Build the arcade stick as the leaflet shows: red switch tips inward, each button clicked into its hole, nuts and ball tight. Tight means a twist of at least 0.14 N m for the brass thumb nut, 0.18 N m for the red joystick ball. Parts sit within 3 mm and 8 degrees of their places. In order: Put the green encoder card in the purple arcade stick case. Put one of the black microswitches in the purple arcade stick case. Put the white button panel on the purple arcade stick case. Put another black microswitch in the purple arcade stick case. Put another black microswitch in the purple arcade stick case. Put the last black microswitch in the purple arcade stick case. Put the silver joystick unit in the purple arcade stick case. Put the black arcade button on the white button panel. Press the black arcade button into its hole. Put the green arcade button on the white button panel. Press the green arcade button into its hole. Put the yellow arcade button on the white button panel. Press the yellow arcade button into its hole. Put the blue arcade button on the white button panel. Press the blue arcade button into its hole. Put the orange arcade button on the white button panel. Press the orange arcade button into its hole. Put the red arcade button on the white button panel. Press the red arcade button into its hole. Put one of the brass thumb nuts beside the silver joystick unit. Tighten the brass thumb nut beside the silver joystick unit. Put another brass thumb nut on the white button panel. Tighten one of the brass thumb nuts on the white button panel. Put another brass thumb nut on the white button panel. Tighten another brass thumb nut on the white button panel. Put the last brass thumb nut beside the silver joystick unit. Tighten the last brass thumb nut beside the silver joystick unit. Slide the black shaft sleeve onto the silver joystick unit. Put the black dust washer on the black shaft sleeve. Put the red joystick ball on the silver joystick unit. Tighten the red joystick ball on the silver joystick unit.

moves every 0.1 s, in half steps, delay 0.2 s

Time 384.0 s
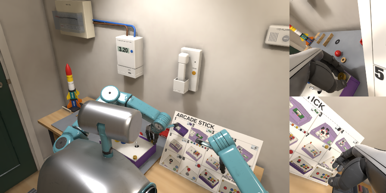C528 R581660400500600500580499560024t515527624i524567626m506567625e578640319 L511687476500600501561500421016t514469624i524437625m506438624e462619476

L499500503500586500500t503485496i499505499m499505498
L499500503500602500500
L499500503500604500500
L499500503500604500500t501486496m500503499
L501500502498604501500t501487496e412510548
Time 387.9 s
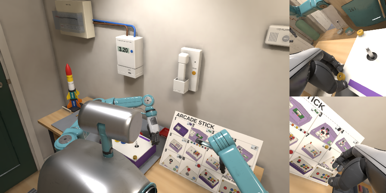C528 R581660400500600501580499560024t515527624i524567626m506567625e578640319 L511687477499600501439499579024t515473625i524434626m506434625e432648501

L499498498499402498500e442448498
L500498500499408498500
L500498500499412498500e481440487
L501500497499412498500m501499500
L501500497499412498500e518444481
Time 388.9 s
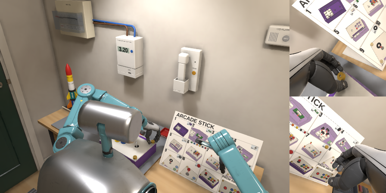C528 R581660400501600500580499560024t515527624i524567626m506567625e578640319 L511687477500600500427500432025t515473625i524433626m507433625e430622494

L500498500502386499500e599486451
L500500500501386502500
L499500498501388502500e585504451
L499502498498388501500e571504453
L499500498500412500500e551496457
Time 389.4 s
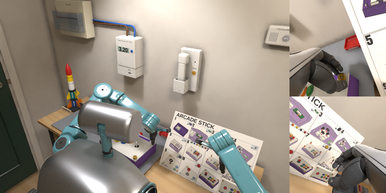C528 R581660400501600500580499560024t515527624i524567626m506567625e578640320 L511687477501600500523500403025t515473625i524433626m507433625e454619482

L501500497500456500500
hold
hold
Lt500494500i500506500m500505500
hold
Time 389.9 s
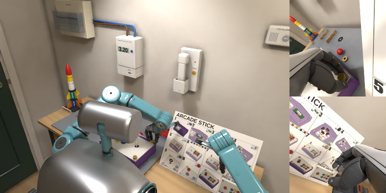C528 R581660400501600500580499560024t515527624i524567626m506567625e578640319 L511687477501600500559500419025t515473625i524433626m507433625e461619477

Lt500494500i500506500m500505500
Lt500499500i500506500m500505500
Lt500500499i500504500m500505500
Lt500497499i500502499m500501500
Lt501485496i499505498m499504498
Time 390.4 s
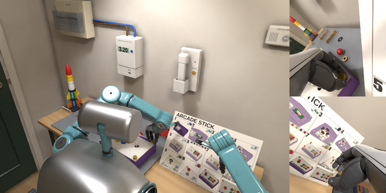C528 R581660400500600501580499560024t515527624i524567626m506567625e578640319 L511687477501600500559500419015t515470625i524440626m507440626e461619477

Lt502475492i498510496m499508496
Lt504469488i497514495m499512494
hold
L498500501500524500500t504471488m499512494
L498500501500566500500
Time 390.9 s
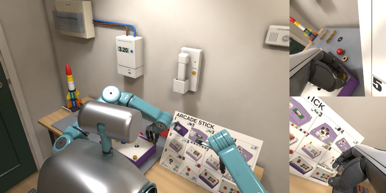C528 R581660400500600501580499560024t515527624i524567626m506567625e578640319 L512687477500600500557500418012t515467625i523441626m506440625e461619477

L499500503500598500500i498515494e442478528
L499500503501608502500
L499500503501610502500
L498500501500610500500e407506551
L498500501500610500500
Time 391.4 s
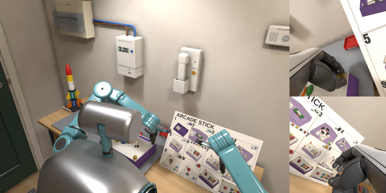C528 R581660400500600501580499560024t515527624i524567626m506567625e578641319 L511687477500600500481500402011t516467625i524441625m506441625e446616485

L500500500498610501500e402528546
L500500500498608501500
L498500501500602500500t502472489
L500500500499594498500e444534521
L500500500499584498500
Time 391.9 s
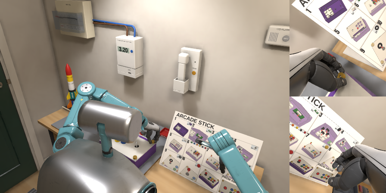C528 R581660400500600501580499560024t515527624i524567626m506567625e578640319 L511687477499600500408499461011t516467624i525441626m506441625e423624496

L500500500499576498500
L500500500500572500500
L500500500500572500500
L500500500500572500500t498473489
L502500499500564500500
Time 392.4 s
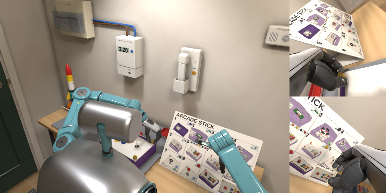C528 R581660400500600501580499560024t515527624i524567626m506567625e578640319 L511687477500600500405500530010t519466625i525441626m505441625e419634500

L501500497500538500500
hold
Lt495474489
hold
L499500498500508500500
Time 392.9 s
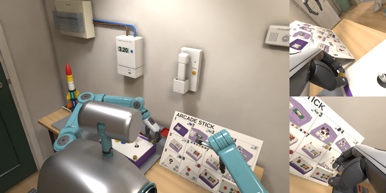C528 R581660400501600500580499560024t515527624i524567626m506567625e578640319 L511687477500600500418500557010t519466625i525441626m505442624e422640501

L499500498500530500500
L501500497502552499500t494474489m501510495e537516499
L501500497502560499500
L499500498501554502500
L499500498501534502500t492473489
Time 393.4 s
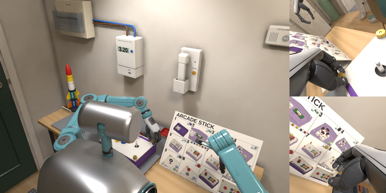C528 R581660400500600500580499560024t515527624i524567626m506567625e578640319 L511687477501600500439501579010t519466625i525441626m506442624e428643501

L498500496
hold
Lt491473488m500509496
Lt496482494i497510497m500506498
Lt502496499i499503499m500501499
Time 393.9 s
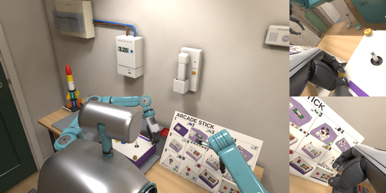C528 R581660400500600500580499560024t515527624i524567626m506567625e578640319 L512687477500600500450501587010t515466625i525440626m506442624e432644500

Lt506501500i500500499m500499500
Lt504501500i500499500m500498500
Lt503501500i500498500m500497500
Lt502501500i500498500m500497500
Lt500505499i500494500m500493500
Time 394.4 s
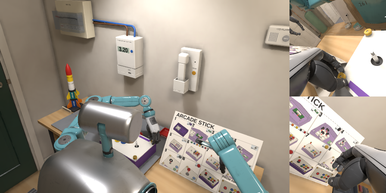C528 R581660400500600501580499560024t515527624i524567626m506567625e578640319 L511687477500600500451500587017t519470625i525438626m506439625e432644500

Lt498505499m501492500
Lt497503500i499497500m501495501
Lt497500500m501500501
L501492502
L499470503m500501500
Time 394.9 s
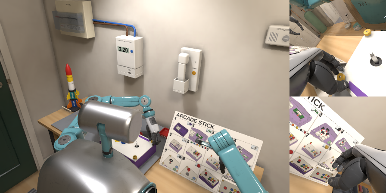C528 R581660400500600501580499560024t515527624i524567626m506567625e578640319 L511687477500600500451500587027t516474625i524433626m507432625e432644500

L487454506500498500500e484474498
L453458521500492500500e450476505
L423470539500486500500e416488509
L408484548500484500500e400500508
L403494548500484500500e400504501
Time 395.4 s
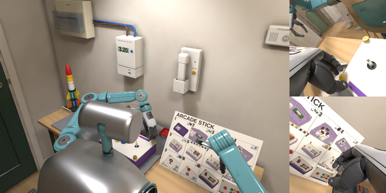C528 R581660400500600501580499560024t515527624i524567626m506567625e578640319 L502678481500600500446500584025t515473625i524433626m507433625e422640501

L403498548500484500500
L403498548500484500500
L403502548499484503500
L403506548499484503500
L403506548501484502500
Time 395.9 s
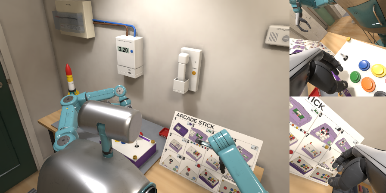C528 R581660400500600501580499560024t515527624i524567626m506567625e578640319 L476678494501600500434500575025t515473625i524433626m507433625e395643499

L403506548501484502500e422510467
L404506550498484501500
L406506549498484501500
L405508547501484502500
L403508548501484502500
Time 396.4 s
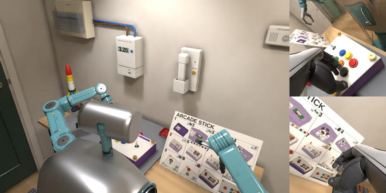C528 R581660400500600501580499560024t515527624i524567626m506567625e578640319 L450679507501600500423501564025t515473625i524433626m507433625e375648490

L403508548501484502500
L404512550501484502500
L406514549501484502500
L405514547500484500500
L405514547501484502500
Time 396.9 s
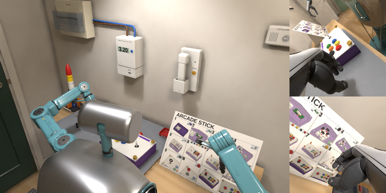C528 R581660400500600501580499560024t515527624i524567626m506567625e578640319 L424682520500600500414500552025t515473625i524433626m507433625e364651481

L405516547501484502500
L406516549501484502500
L408518548501484502500
L416524542501486502500
L431528536501488502500
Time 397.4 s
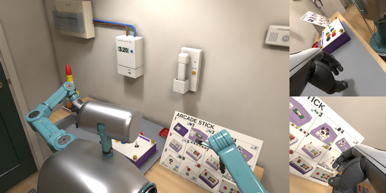C528 R581660400500600501580499560024t515527624i524567626m506567625e578640319 L396687533501600500407501537025t515473625i524433626m507433625e361652479

L454530525
L476528515501496502500
L492516506
hold
hold
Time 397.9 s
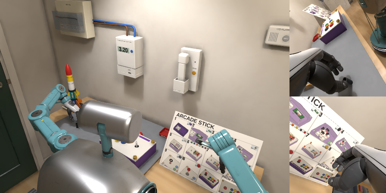C528 R581660400500600501580499560024t515527624i524567626m506567625e578640319 L387693538500600500405500532025t515473625i524433626m507433625e363653480

L503514501
L503530503
L502532504
L501524502
L500514500
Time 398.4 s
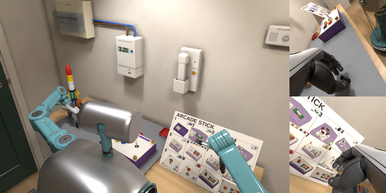C528 R581660400500600501580499560024t515527624i524567626m506567625e578640319 L387698538500600500405500532025t515473625i524433626m507433625e363653480

hold
hold
Lt500497500i500504500m500503500
Lt500494500i500506500m500505500
Li500506500m500505500
Lt500495500i500506500m500506500
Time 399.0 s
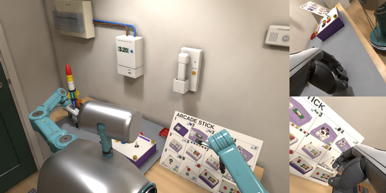C528 R581660400500600501580499560024t515527624i524567626m506567625e578640319 L387700538500600500405500532022t516472625i524435626m507435626e363654480

Lt500495500i500506500m500506500
Lt500495500i500506500m500506500
Lt499495500i500507500m500506500
Lt500497499i499502499m500501499
Lt500493497i499503498m500502498
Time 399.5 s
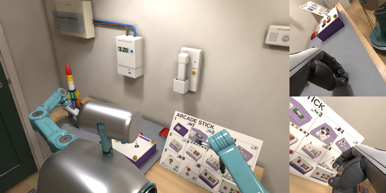C528 R581660400500600501580499560024t515527624i524567626m506567625e578640319 L387700538500600500405500532008t516466625i524443626m507443626e363654480

Lt501490496m499503497
Lt501491497i499504498
Li499505499m500505499
hold
Li499505498m500505498
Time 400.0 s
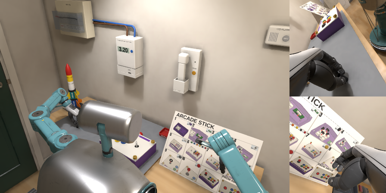C528 R581660400500600501580499560024t515527624i524567626m506567625e578640319 L387700538500600500405500532005t516464624i524444625m506443625e363654480

hold
L500496500
L502476499
L507454497
L529446481
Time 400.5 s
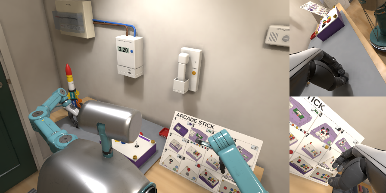C528 R581660400500600500580499560024t515527624i524567626m506567625e578640319 L387698538500600500405500532005t516464624i524445625m506444625e363653480

L553448463
L572456450
L583464445
L586470443
L586472442
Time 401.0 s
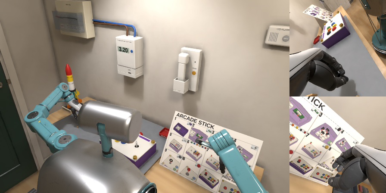C528 R581660400500600500580499560024t515527624i524567626m506567625e578640319 L400686530499600501405499532005t516464624i524445625m506444625e358653476

L587474441
L587476441
L587478441
L589480440
L589480440
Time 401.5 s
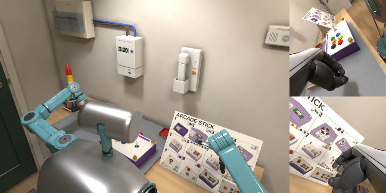C528 R581660400500600500580499560024t515527624i524567626m506567625e578640319 L423679515499600501405499532005t516464624i524445625m506444625e358652475

L590480442
L588480443
L587482441e539488537
L589484440e544482539
L589486440e553478540
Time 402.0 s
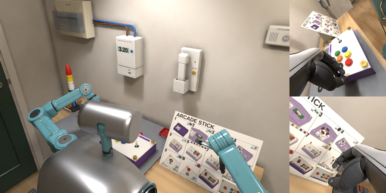C528 R581660400501600500580499560024t515527624i524567626m506567625e578640319 L447673499499600500405499532005t516464624i524445625m506444625e366650484

L590488442
L589488440
L587488441
L587490441
L581498446e575474525
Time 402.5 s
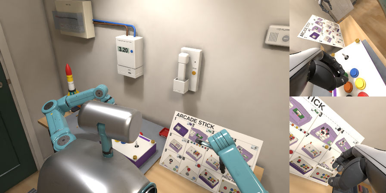C528 R581660400501600500580499560024t515527624i524567626m506567625e578640319 L473669481499600500405499532005t516464624i524445625m506444625e384644495

L571506453e569476517
L549516467
L527524481
L510518493
L504508498
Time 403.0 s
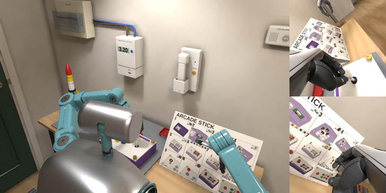C528 R581660400501600501580499560024t515527624i524567626m506567625e578640319 L489671471499600500405499532005t516464624i524445625m506444625e400640499

hold
hold
L498502501
L497504499t499492498
L499506498
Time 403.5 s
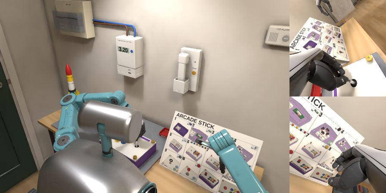C528 R581660400500600501580499560024t515527624i524567626m506567625e578640319 L489673470500600500405500532005t516464624i524445625m506444625e400641500

L500508500
L500510500
L500508500
L500504500
hold
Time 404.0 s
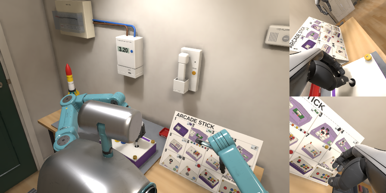C528 R581660400500600501580499560024t515527624i524567626m506567625e578640319 L489675470500600500405500532005t515465624i524445625m506444625e400642500

hold
L500516500
L500532500
L498538501
L497536499
L499530498
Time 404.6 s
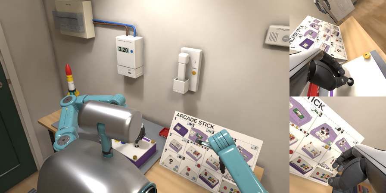C528 R581660400500600501580499560024t515527624i524567626m506567625e578640319 L489680470499600500405500532005t515465624i524445625m506444625e399644500

L500520500
L500510500
L500504500
hold
hold
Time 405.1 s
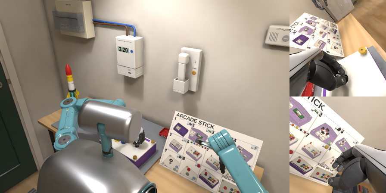C528 R581660400500600501580499560024t515527624i524567626m506567625e578640319 L489685470500600500405500532005t515465624i524445625m506444625e399647500

Lt500493498i499503499m500503499
Lt500498500i500501500m500501500
Lt500501500i500499500m500499500
Lt500501500i500499500m500499500
Lt500502500i500498500m500498500
Lt500502500i500497500m500497500
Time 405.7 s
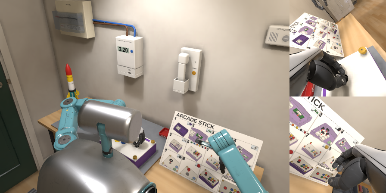C528 R581660400500600501580499560024t515527624i524567626m506567625e578640319 L489685470500600500405500532008t515466625i524444625m506443626e399646500

Lt500505500i500493500m500494500
Lt500504500
hold
hold
L500496500i499499500
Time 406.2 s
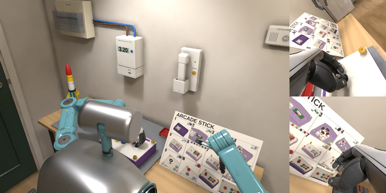C528 R581660400500600501580499560024t515527624i524567626m506567625e578640319 L489685470500600500405500532020t515471625i524437625m506436626e399647500

L500476500
L500456504m500499500
L499456531500496500500i500499500e494480496
L497470563500490500500t500501500i500498500m500498500e482488495
L497490587500488500500
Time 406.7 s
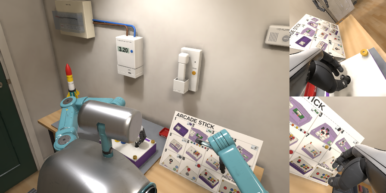C528 R581660400500600501580499560024t515527624i524567626m506567625e578640319 L489678473500600500405500531021t515471625i524435625m506435626e399644500

L495508596500486500500t500502500
L496520598500486500500i500499500m500499500
L497526600500486500500i500499500m500498500
L497528600502486499500t500501500i500499500
L496530598502486499500t500502500i500498500
